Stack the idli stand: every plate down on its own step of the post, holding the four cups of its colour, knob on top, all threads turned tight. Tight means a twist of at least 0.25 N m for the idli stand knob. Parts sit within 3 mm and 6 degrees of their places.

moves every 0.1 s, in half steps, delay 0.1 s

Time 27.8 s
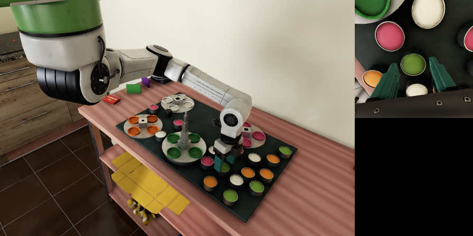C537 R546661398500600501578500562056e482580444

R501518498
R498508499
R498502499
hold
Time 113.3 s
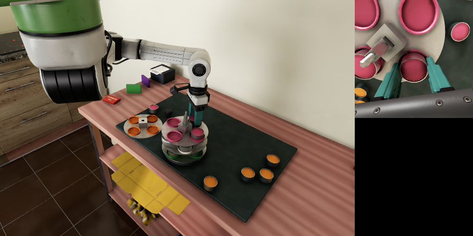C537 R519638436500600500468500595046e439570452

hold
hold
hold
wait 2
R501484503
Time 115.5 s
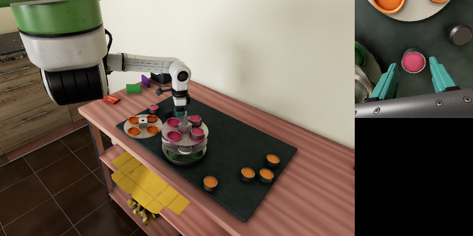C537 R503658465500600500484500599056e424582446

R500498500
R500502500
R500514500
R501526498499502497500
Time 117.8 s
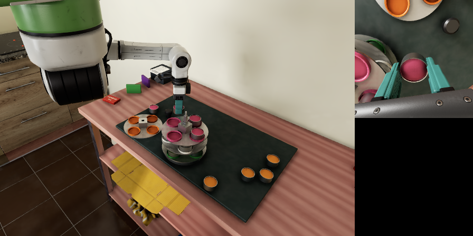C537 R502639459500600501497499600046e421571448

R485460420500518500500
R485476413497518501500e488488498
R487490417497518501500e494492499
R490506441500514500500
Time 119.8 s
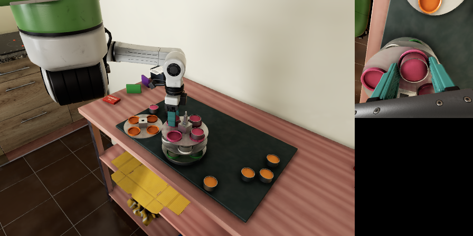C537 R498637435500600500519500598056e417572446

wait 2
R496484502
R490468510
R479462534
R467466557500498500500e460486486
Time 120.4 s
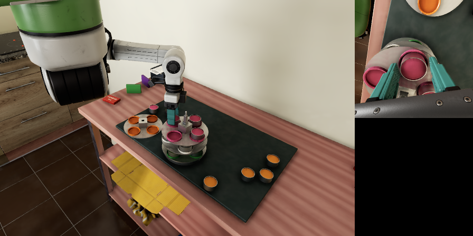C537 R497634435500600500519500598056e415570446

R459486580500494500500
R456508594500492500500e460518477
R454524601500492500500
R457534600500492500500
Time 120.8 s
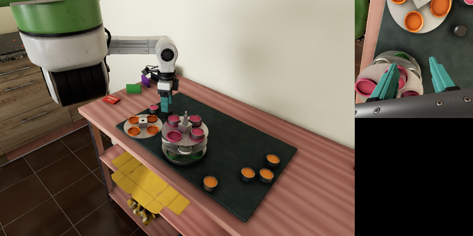C537 R489631451500600500515500599056e407569443

R458542598502492501500
R459548596502492501500
R459552592500492500500
R461558588501492498500e511520501
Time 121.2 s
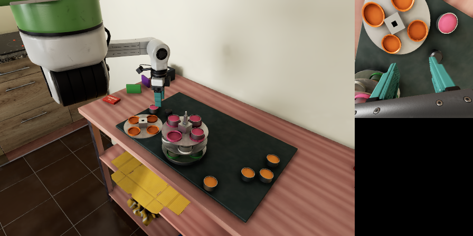C537 R480640473500600500509500600056e404574440

R465564581503494499500
R469564575502494501500
R479554553502494501500
R488536533502494501500
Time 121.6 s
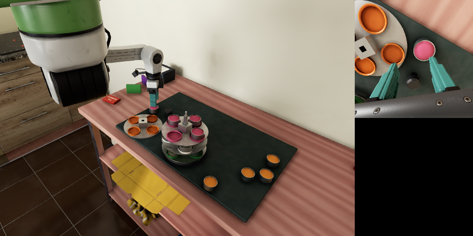C537 R472653490500600499504501600056e408579441

R497518514
R500506504
hold
hold
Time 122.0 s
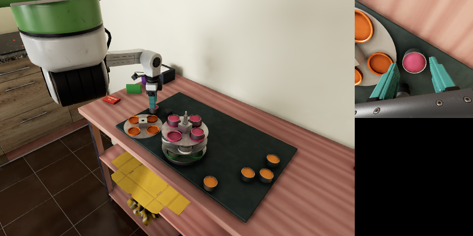C537 R470658495500600500501500600056e410582441

hold
R500514500501502498500
R502528501
R502534501
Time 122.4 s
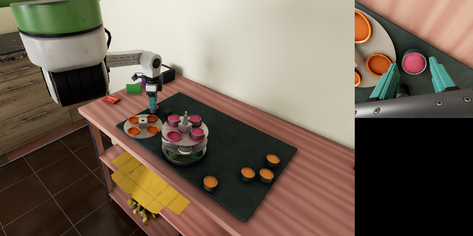C537 R470660495500600500502500600056e410582441

R503528499500500500486
R500518500
R500508500
hold
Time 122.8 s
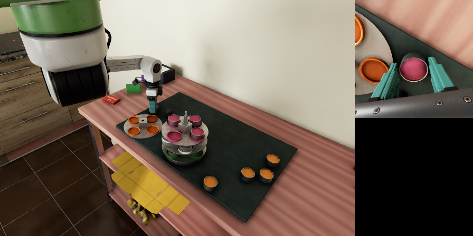C537 R470665495500600500502500600049e412586440

hold
hold
R500502500500500500493
R500502500500500500504
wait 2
R501488498
R501474494e490482501
R500458475500498500500e474474497
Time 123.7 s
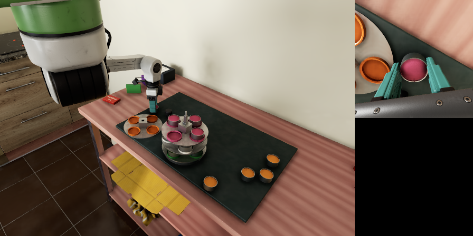C537 R471664495500600500502500600046e412585440

R501450450500494500500
R501448425500492500500
R502450411500490500500
R501456404497490501500
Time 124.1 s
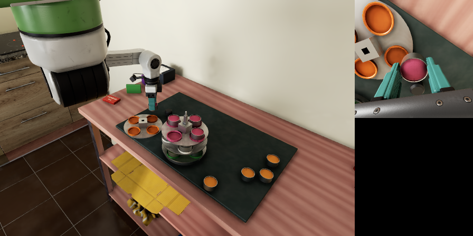C537 R471655485500600501499499600046e404581438

R502458403497490501500e461482480
R502458403498490499500
R501458402498490499500
R502460403499490502500
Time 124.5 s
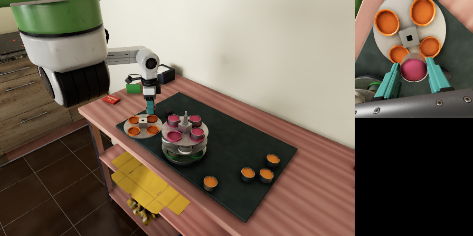C537 R471645462501600501491499600046e395577433

R505460402499488502500
R512462401497488501500
R520464403498490499500
R533470406500490500500e524500518
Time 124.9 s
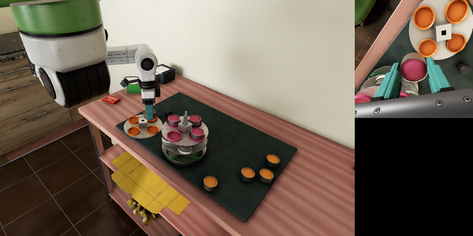C537 R473637444500600501483499599046e391577430

R543474407499490502500
R557480415497490501500
R569488427498490499500
R578494439500488500500
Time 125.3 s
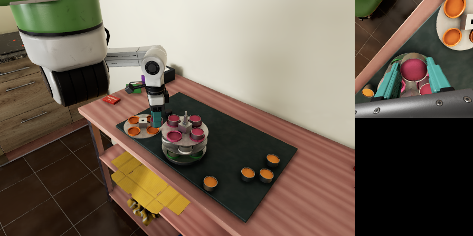C537 R484631423500600500475500597046e400578436

R578500452500490500500e609504548
R562504468500492500500e583480540
R539502483500494500500e552480525
R518500492498496499500
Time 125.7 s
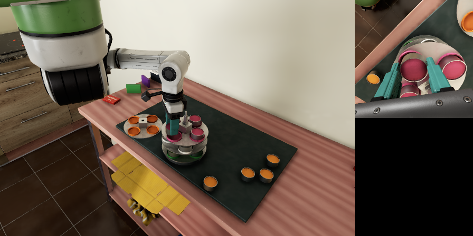C537 R498632414499600501469499595046e422579446

hold
R500500500
hold
hold
R500510500501500498500
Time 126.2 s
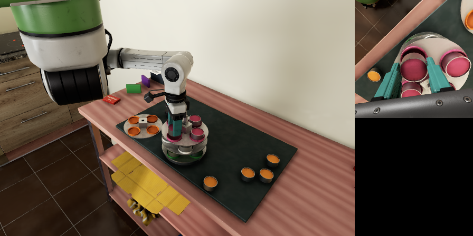C537 R500632413500600500467500595046e425579447

R500520500
R500522500
R500518500
R500512500
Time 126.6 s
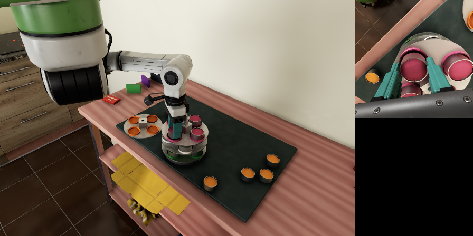C537 R500635413501600500467500595046e424581446

R500508500500500500510
hold
hold
hold
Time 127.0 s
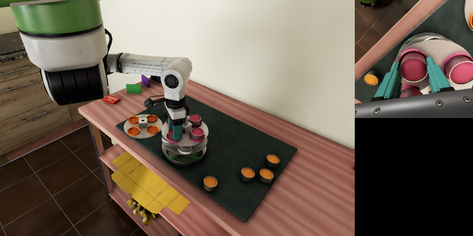C537 R500637413501600500467500595046e423582446

hold
hold
hold
hold
R500482500500500500493
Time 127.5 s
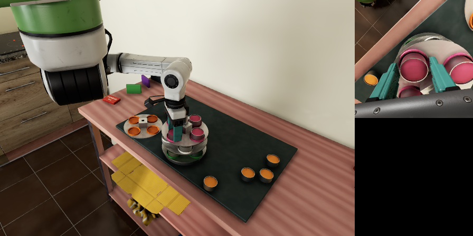C537 R500637413501600500467500595056e423582446

R496468502
R484462521
R468466540500504500500
R450484564500506500500
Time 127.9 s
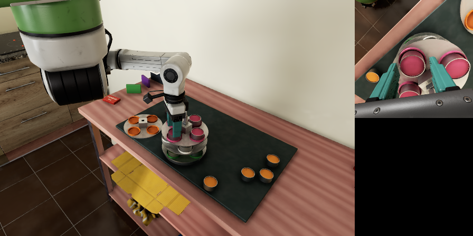C537 R498632415501600500468500595056e422579446

R438504580500506500500e410478465
R434520587500506500500e413480460
R435530585502506501500
R435538585502508501500
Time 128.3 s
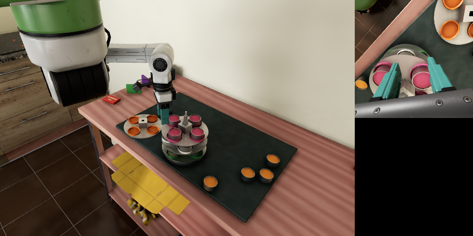C537 R488631429501600500471500596049e404574440

R436542584500508500500
R438548580500506500500
R440554577502506501500
R446560571502508501500e480512479
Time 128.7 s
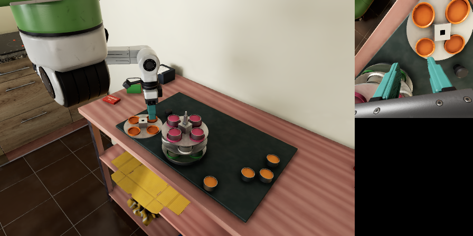C537 R473641449500600500477500597049e392575432

R453562563500508500500e487512486
R465550545500506500500e494514490
R478534527502504501500
R490516513
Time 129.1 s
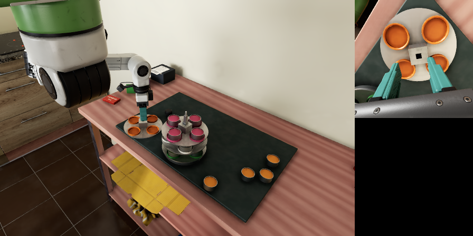C537 R463653462500600500482500598049e389578428

hold
hold
hold
hold
R500516500
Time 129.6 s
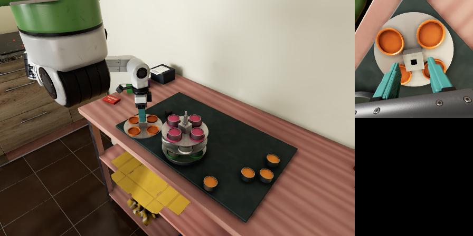C537 R461655463500600500483499599049e389579428

R500534500498502499500
R503540499
R500536500500500500460
R501524498500500500460
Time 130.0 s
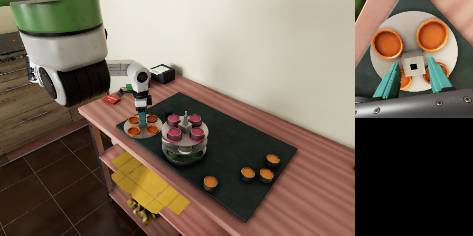C537 R461660464500600500484500599049e390582427

R500510500500500500460
R500502500
hold
R500500500500500500460
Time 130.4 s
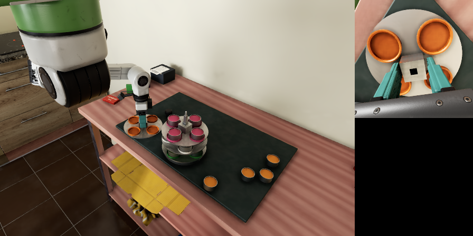C537 R461665464500600500484500599043e391584427

R500498500500500500490
R500498500500500500490
R500498500500500500490
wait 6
R499498497
hold
hold
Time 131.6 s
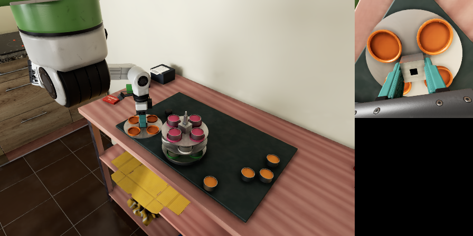C537 R461665464500600500484500599038e391584427

hold
R500482500
R500464500
R503436499502494501500
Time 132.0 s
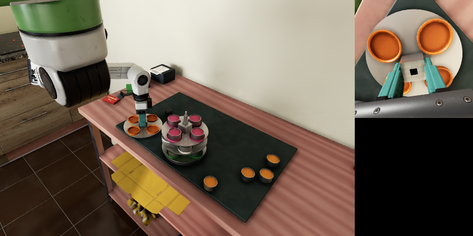C537 R461662463500600500484500599038e390584427

R506412497502488501500e488454509
R513398489500484500500e491450511
R519396483498480499500e498452512
R527400476500478500500e505454516
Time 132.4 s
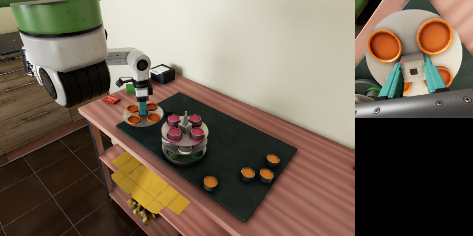C537 R463644462500600500474500597038e388575428

R536406470500478500500e515456522
R549414459500478500500e524466527
R559424453500476500500e537484532
R565434447500476500500e551504536
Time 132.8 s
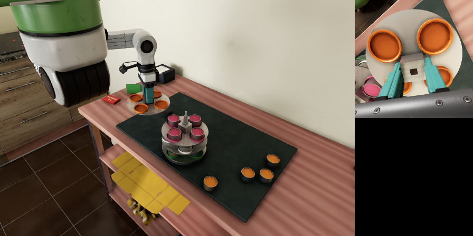C537 R471626456500600501460499592038e391566433

R569442443498478499500
R573448440500478500500e572504543
R574456439500478500500
R578466436500478500500
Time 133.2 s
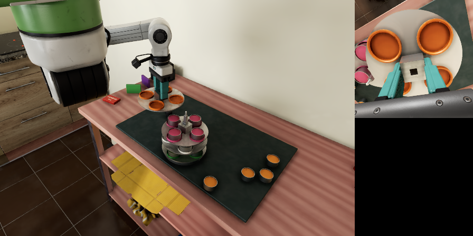C537 R487613442500600501444499583038e404566441

R579472434498476499500
R580484435498476499500
R572496442500478500500e593494527
R551510460500482500500e565494516
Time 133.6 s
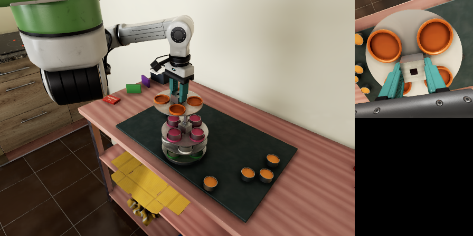C537 R504608429500600500430500572038e424566450

R526516478500486500500e533492507
R509512492e508496502
Re500498500
hold
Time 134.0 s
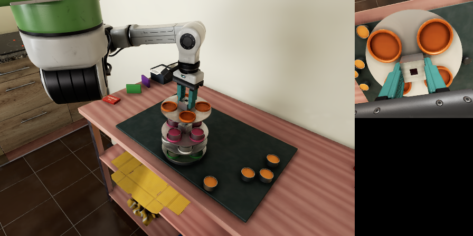C537 R509611424500600501425499566038e433564452

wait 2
R500498500500498500500
R502510501
R502530501498500499500
R502538501
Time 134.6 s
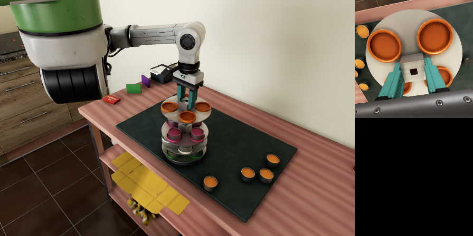C537 R509612424500600500424499565038e433565452

R499530502
R498518499
R498510499
R500506500
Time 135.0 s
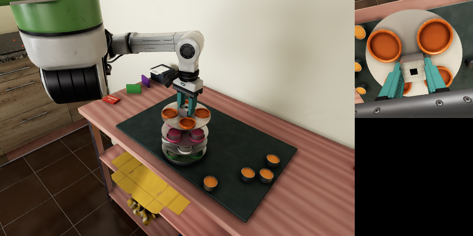C537 R510618425500600500424500566038e432570451

hold
hold
hold
R501510498e497502501
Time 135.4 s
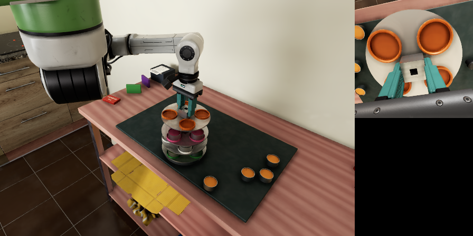C537 R509620425500600500424500566038e432570451

R500524500e497510498
R500528500e497512498
R500522500
R500514500
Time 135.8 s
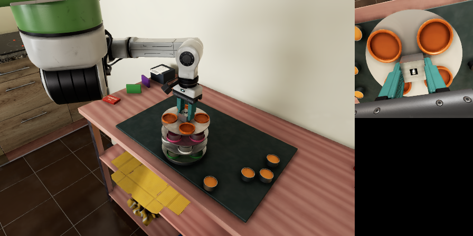C537 R510625425500600500424500566038e431572450

R500510500501500498510
hold
R500500500
hold
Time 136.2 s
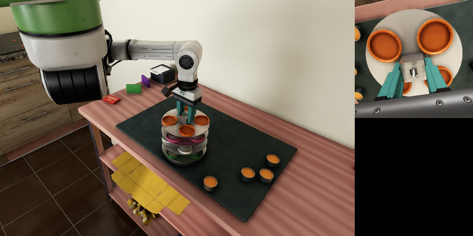C537 R510627425501600500425501566044e431573450

hold
hold
R498484499500500500508
R501468498
R511450493500502500500
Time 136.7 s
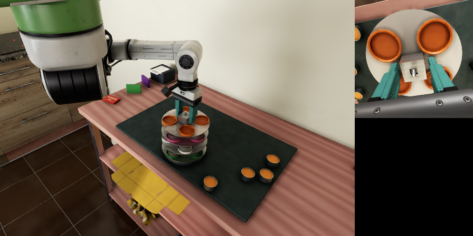C537 R510625425501600500424501566056e431573450

R527442485499504502500
R550460473499504502500
R570486462500504500500e591484510
R582514457500506500500
